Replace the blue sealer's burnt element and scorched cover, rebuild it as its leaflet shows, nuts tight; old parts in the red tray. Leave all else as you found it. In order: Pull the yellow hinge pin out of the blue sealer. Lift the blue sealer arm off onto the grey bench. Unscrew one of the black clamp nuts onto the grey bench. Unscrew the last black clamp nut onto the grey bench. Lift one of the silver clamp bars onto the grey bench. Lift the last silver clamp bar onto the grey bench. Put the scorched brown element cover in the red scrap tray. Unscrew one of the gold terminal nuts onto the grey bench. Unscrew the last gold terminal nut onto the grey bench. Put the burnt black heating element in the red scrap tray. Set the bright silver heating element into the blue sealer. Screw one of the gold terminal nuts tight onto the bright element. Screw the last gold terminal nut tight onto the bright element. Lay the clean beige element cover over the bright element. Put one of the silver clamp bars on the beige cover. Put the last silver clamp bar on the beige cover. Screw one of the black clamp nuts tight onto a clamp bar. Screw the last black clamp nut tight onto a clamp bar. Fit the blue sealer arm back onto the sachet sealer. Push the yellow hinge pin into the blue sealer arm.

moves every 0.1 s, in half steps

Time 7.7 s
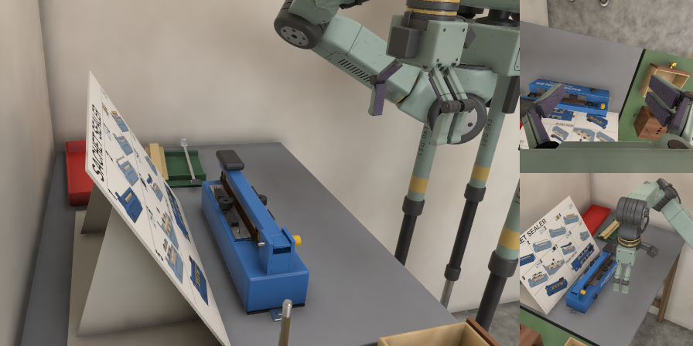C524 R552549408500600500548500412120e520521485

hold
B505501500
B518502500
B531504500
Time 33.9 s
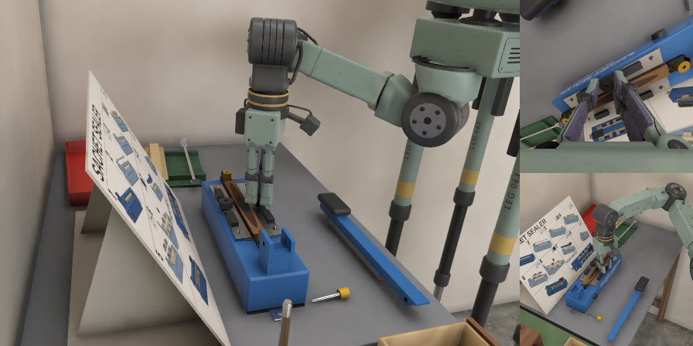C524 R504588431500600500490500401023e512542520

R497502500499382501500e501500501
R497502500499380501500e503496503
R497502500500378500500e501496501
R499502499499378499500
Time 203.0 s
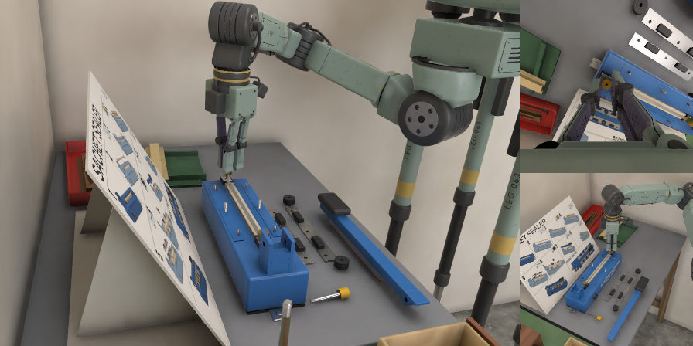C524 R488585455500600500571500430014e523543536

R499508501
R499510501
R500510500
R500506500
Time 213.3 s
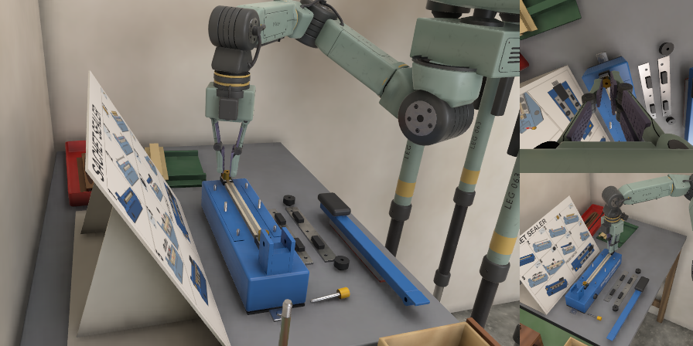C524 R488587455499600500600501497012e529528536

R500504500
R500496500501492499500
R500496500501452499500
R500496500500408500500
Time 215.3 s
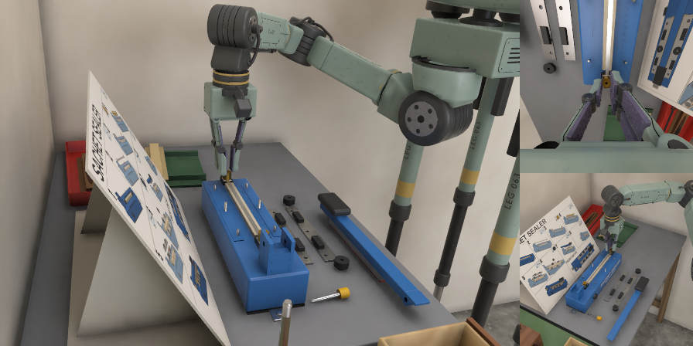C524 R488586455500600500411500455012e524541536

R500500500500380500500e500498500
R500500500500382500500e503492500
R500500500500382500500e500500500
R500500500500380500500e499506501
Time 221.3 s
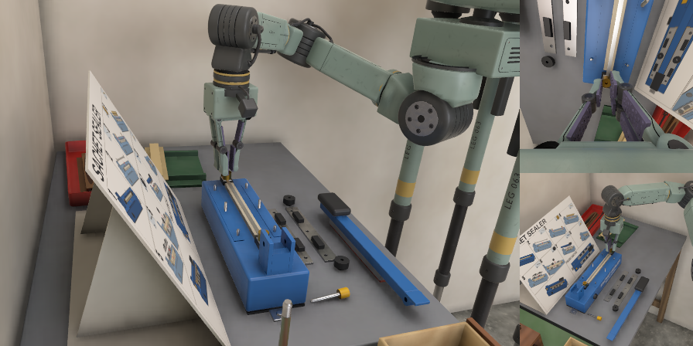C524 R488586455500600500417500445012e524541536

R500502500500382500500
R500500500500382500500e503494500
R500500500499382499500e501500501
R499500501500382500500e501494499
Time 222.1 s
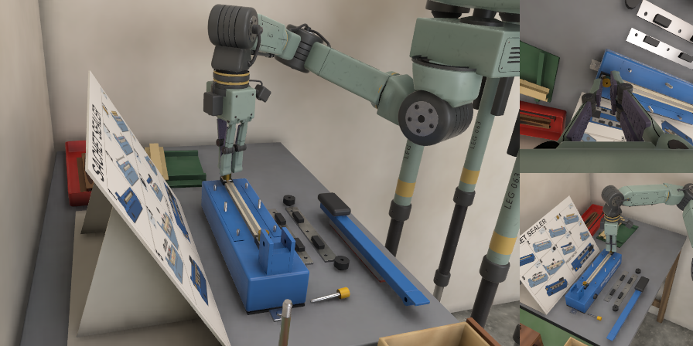C524 R488586455500600500569500428012e523544536

R500510500500430500500
R501516499500480500500
R500514500501544499500
R500514500501592499500e510470502
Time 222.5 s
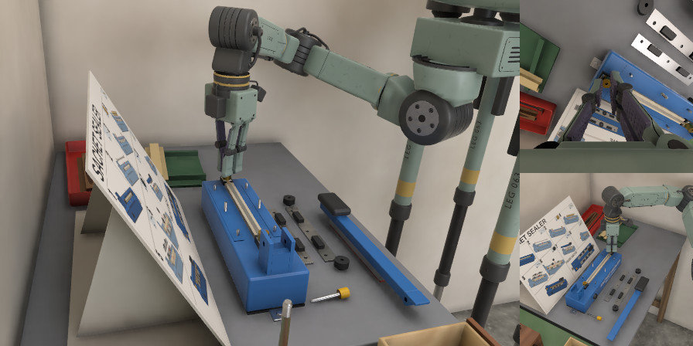C524 R488587455500600500568500427012e522546536

R500514500501616499500
R500512500500618500500
R500512500500618500500
R500512500500620500500
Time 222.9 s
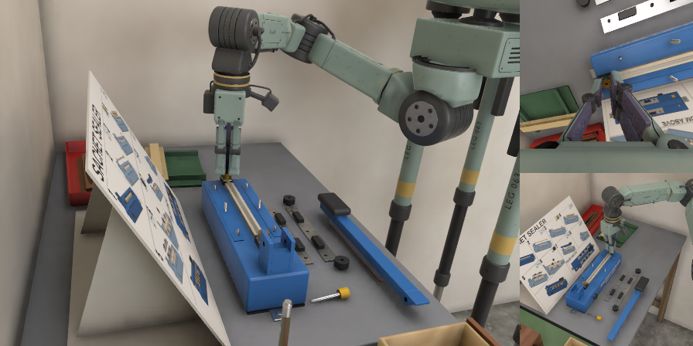C524 R488587455499600501491501400012e525538536

R500512500499620499500e508480500
R500512500499620499500e508480500
R500512500500622500500
R500512500500618500500e507484499
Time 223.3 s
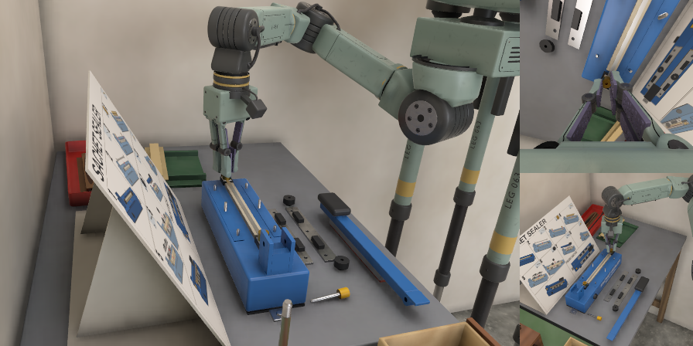C524 R488587455500600500418500443012e527532536

R500512500500618500500e503498500
R499514499500618500500e499508501
R499514499500618500500e499506501
R499512499500608500500e509478497
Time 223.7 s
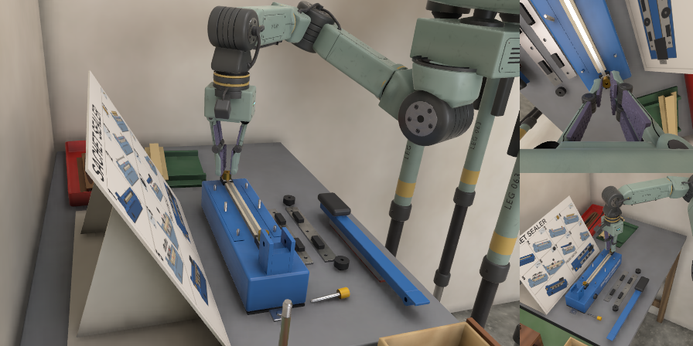C524 R488587455500600500401500513012e528531536

R500506500500574500500e514464495
R499498499500528500500
R499496499500468500500
R499496499500422500500
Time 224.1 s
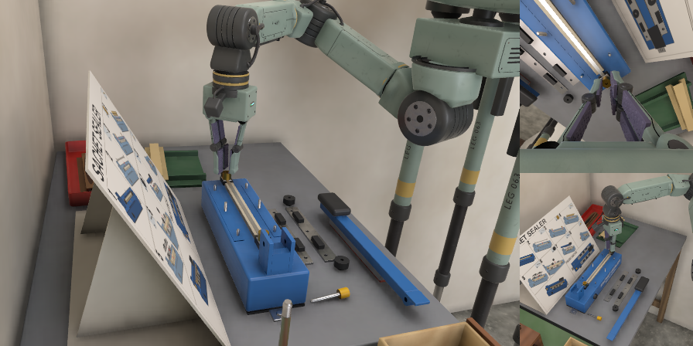C524 R488586455500600500403500525013e529528535

R500498500500400500500
R500500500500396500500
R500502500500394500500
R500502500500396500500
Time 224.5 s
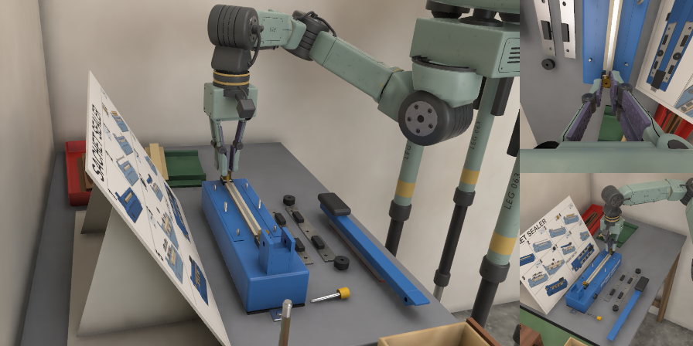C524 R488586455500600500409500459012e525536536

R500500500500432500500
hold
R500500500500496500500
hold
R500502500500500500510
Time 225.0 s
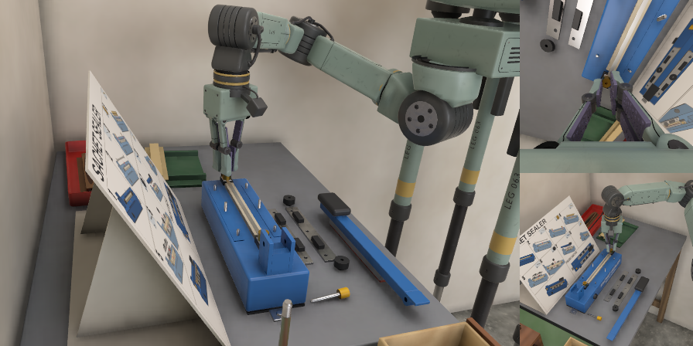C524 R488586455500600500425500433013e524540536

R500500500
hold
hold
hold
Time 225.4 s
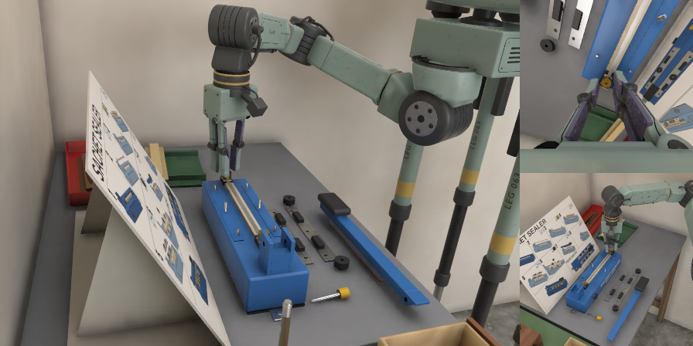C524 R488586455500600500425500433023e524539536

R503502497
R507504493
R507510493
R503514497
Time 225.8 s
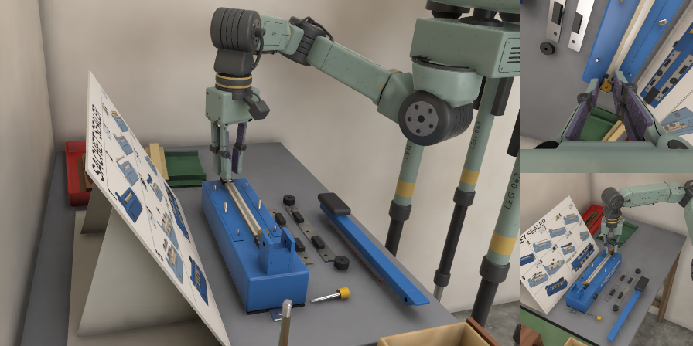C524 R489587454500600500425500433023e524540536

R500512500
hold
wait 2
R500500500500500500478
hold
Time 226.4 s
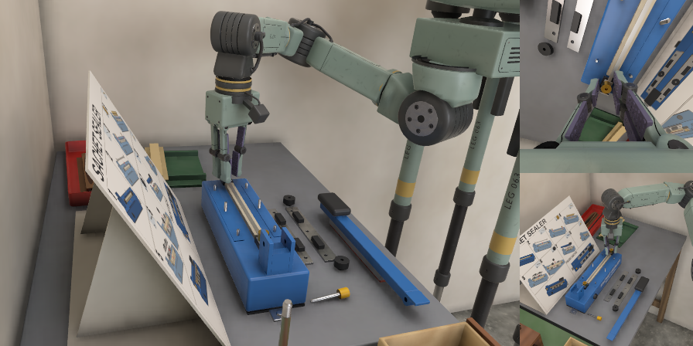C524 R489589454500600500425500433022e524540536

hold
hold
hold
hold
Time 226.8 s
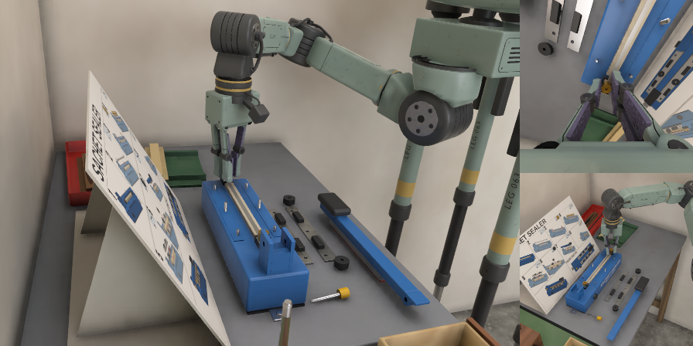C524 R489589454500600500425500433015e524540536

hold
hold
R500500500500504500500
R501500499499508499500
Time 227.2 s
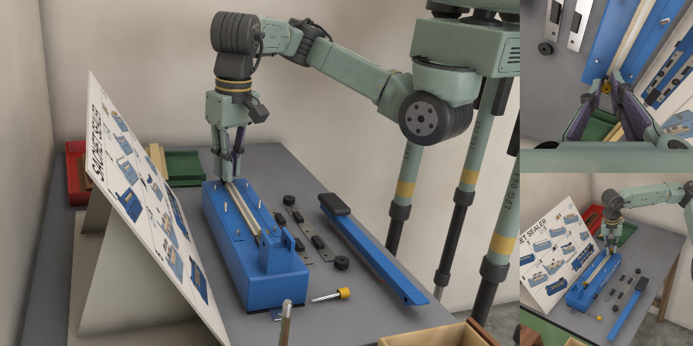C524 R489589454500600500425500434015e524540536

R500500497499518499500
R499500499500534500500
R499500499500540500500
R499500499500536500500
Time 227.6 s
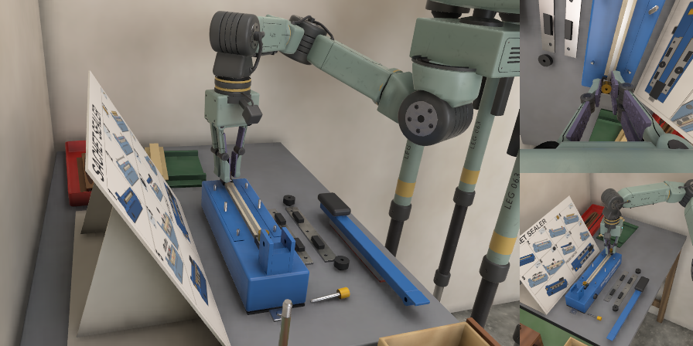C524 R488589454500600500415500448015e525539536

R499500499500528500500
R499500499500518500500
hold
R500500500500504500500
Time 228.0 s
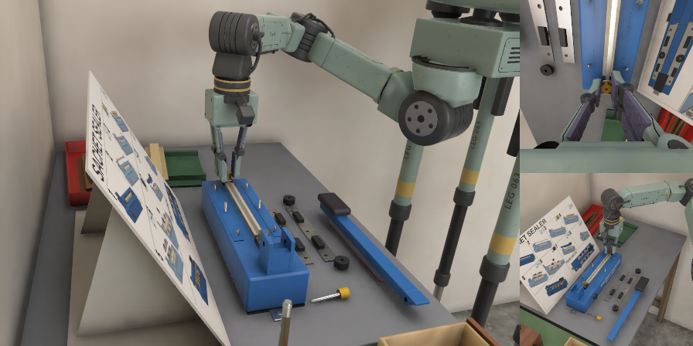C524 R488589454500600500408500462015e525537536

hold
hold
R501500499500502500516
hold
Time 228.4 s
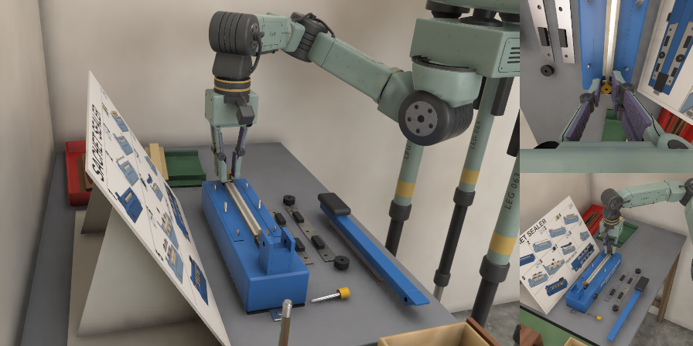C524 R488589454500600500407500463019e525537536

hold
hold
hold
hold
R499494501
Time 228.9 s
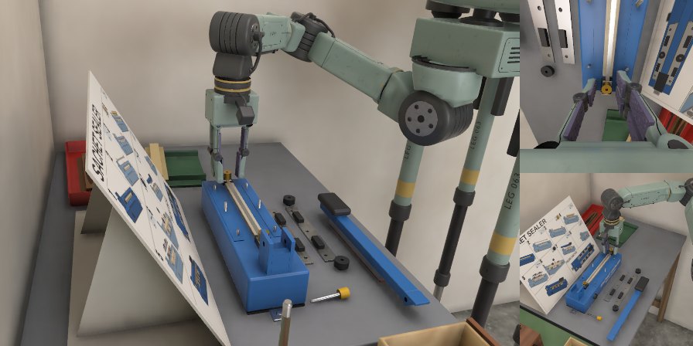C524 R488589454500600500407500463031e525537536

R496480501
R487468510
R473464526500502500500
R451470547500506500500
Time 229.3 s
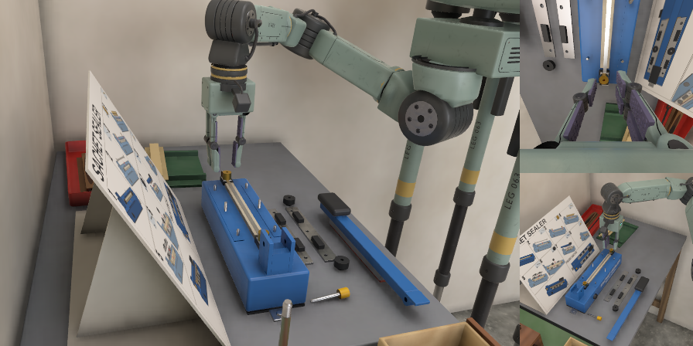C524 R485583456500600500407500464031e526535536

R428486566500508500500
R412512579500508500500
R407540586500508500500
R406558587500508500500
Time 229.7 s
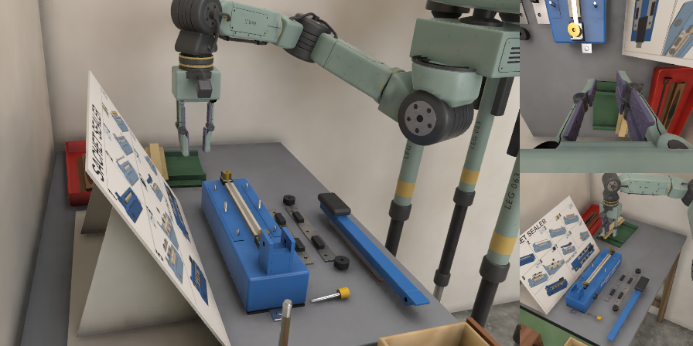C524 R468584472501600499405500469031e527539539

R405568588501510501500
R415558576501508501500
R431538563501506501500
R451516544503504503500
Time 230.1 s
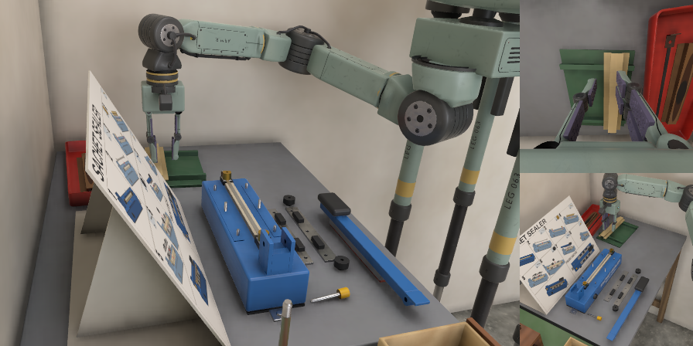C524 R451596489502600499403501475031e525546539

R473504523
R488502508
hold
R499500501
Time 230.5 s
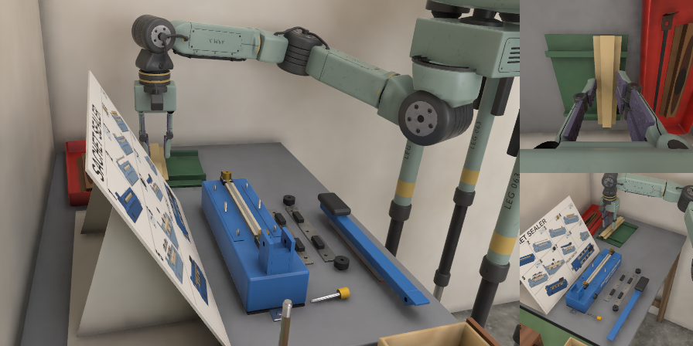C524 R447597492500600500403500476031e524546538

hold
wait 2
R500512497
R500524497
R499528499
